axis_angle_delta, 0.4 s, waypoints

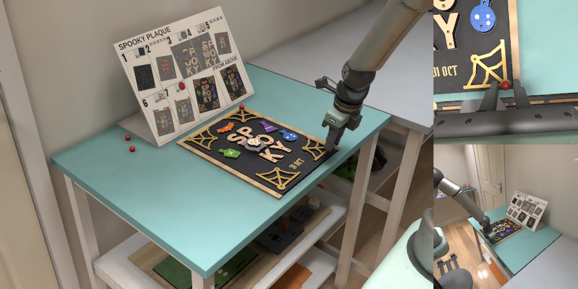R 433 -250 832, 18 0 -98, -1 -100 0, 26. Base. Camera -39 721 1537, 56 -61 -56, -74 -67 -1

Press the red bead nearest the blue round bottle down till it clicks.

position: 0.2 0.0 1.4; rotation: 0.06 1.00 0.00 7.6
